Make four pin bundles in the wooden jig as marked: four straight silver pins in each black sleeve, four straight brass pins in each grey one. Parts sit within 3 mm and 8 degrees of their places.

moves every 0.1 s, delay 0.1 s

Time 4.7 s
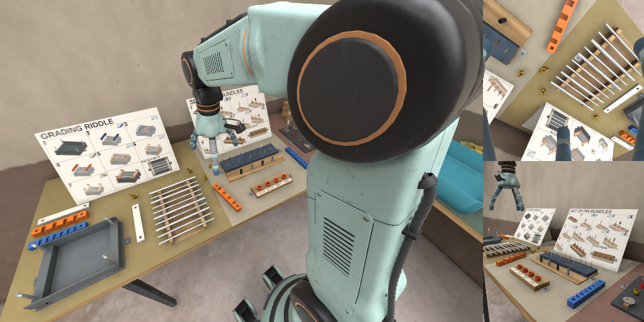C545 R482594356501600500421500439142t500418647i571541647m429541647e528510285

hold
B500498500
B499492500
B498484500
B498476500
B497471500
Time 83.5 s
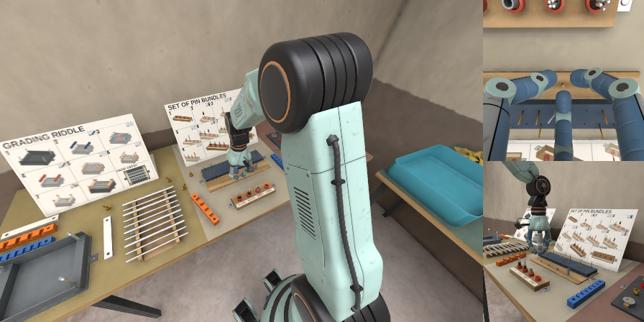C545 R496638373500600500400500505017t500484646i514508646m486508647e520523309

R455500522500500500500
R460501520
R466504516
R478510511
R488516506
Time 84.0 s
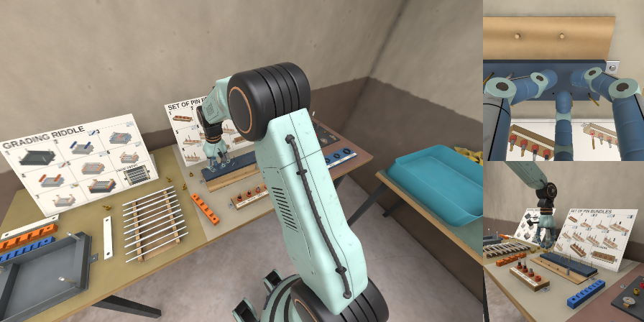C545 R475639383501600500400501505017t500484646i514508646m486508647e511533318

R495516503
R499513501
R500508500
hold
hold
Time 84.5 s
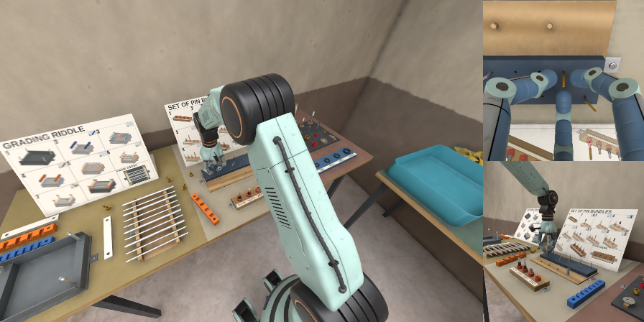C545 R473645385500600500400500505017t500484646i514508646m486508647e509536320

hold
Rt500505500i496498500m504497500
hold
Rt500505500i496498500m505497500
Rt500505500i496497500m505497500
Rt500505500i496497500m505497500
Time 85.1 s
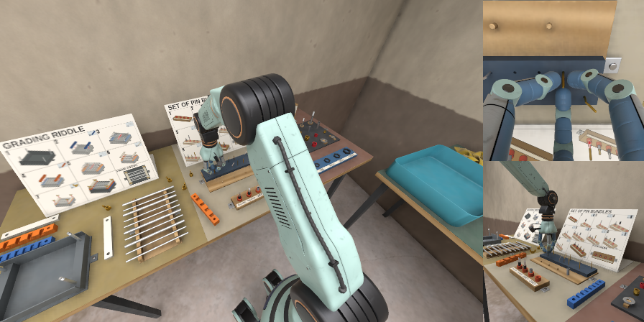C545 R473645385500600500400500505007t500489646i511506647m490505647e509536320

Rt500505500i496497500m505497500
Rt500504500i495497500m505498499
Rt500502499i497499498m504498498
Rt500504497i493496495m508496495
Rt500505496i492496494m508496494
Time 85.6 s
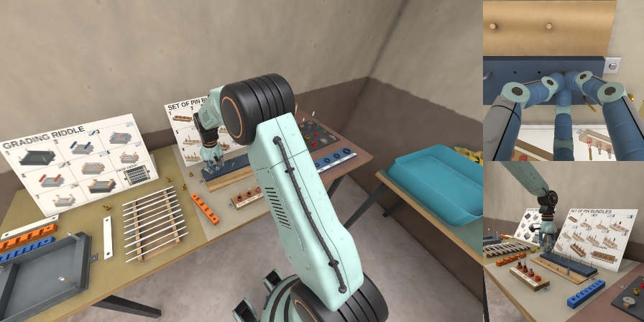C545 R473645385500600500400500505000t500493647i508504647m494503647e509536320

R500497500t500505497m507496495
R500491500i493497496
R501481499t500504498
R503471498m507497496
R508467496
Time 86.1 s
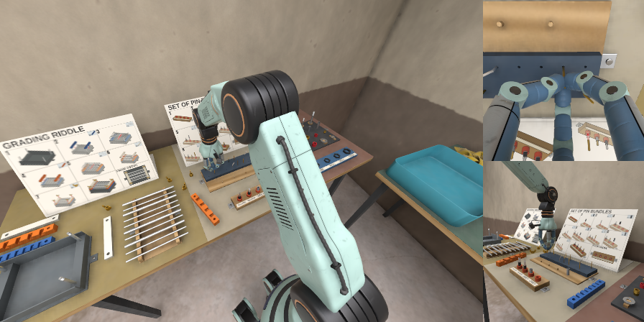C545 R474638384500600500400500505000t500494646i508504646m494503646e511532317

R517473493
R528482488
R538491483
R544498479
R546500478
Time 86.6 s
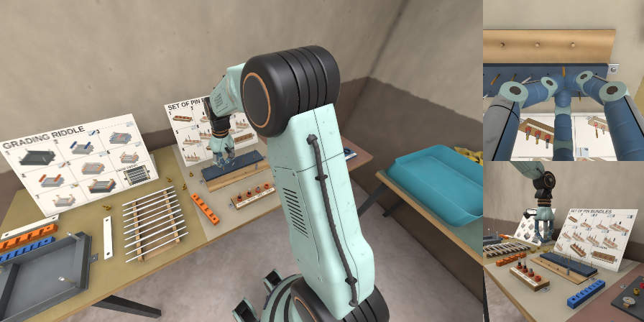C545 R490629377500600500400500505000t500494646i508504646m494503646e520522308

R547501478
R547501478
R546501479
R541501481
R532501485
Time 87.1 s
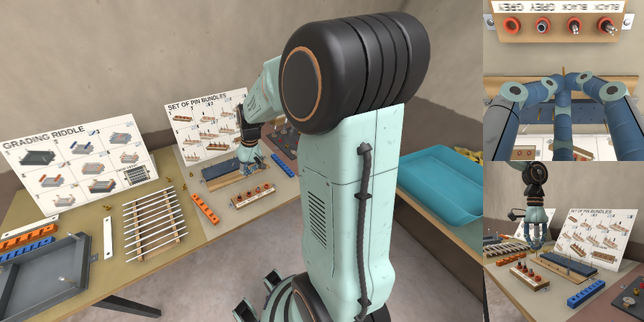C545 R514629365499600500400499505000t500494646i508504646m494503646e530514297

R521500490
R512500495
hold
Ri493496496m507498497
hold
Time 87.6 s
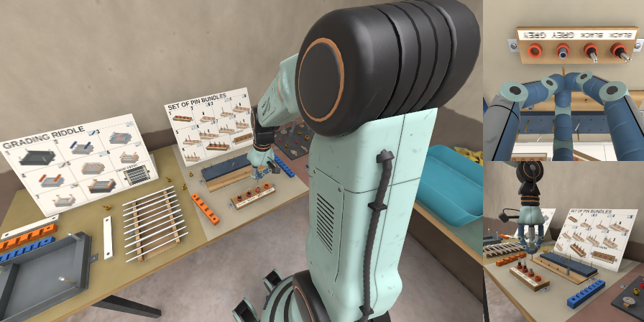C545 R520630362500600500400500505000t500494646i508504646m494503646e531513294

R500500500
R501502499
R503507498500500501500
R503512497500500502500
R503516497499500502500
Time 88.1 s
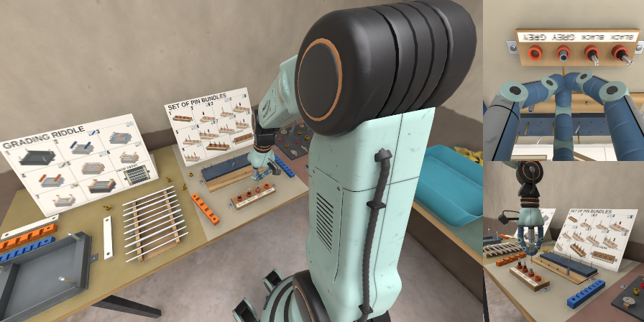C545 R521632361499600500400499505000t500494646i508504646m494503647e531513295

R502518498499500502500
R501518499
R500516500
R500513500
R500509500
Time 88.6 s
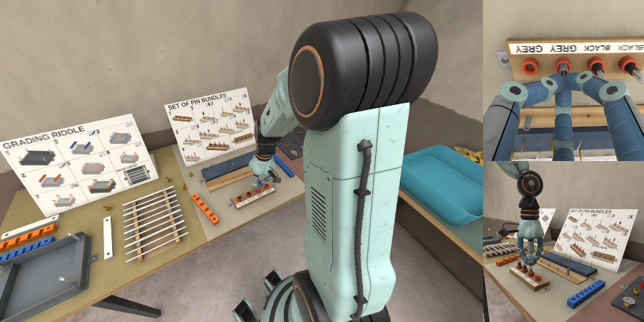C545 R522641361497600499400497505000t500494646i508504646m494503647e531516301

hold
hold
hold
R500499500t500502499i496498498m504498498
R500498500t500499500i499500500m501500500
R499494500t500498500i502501500m498501500
